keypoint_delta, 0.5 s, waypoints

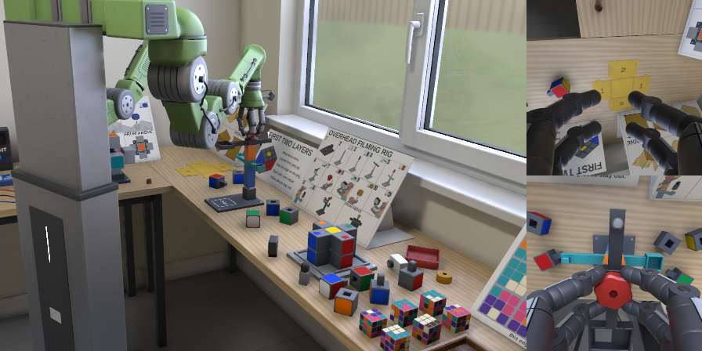R -31 428 1791, -1 100 0, 53 0 -85, 13, tips 19 -15 145, 18 14 145, -18 14 145, -18 -15 145. L -335 371 1970, 12 94 32, -46 -23 86, 26, tips 19 21 146, 18 -21 146, -18 -21 147, -18 21 146. Base. Camera 680, 1 31 95, 100 -3 0

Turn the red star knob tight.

R500499500528500490472500511t499519491i500472485m500471484r500529485 L500500500500500500500500500t500500500i500500501m500500500r500500500 B500500500
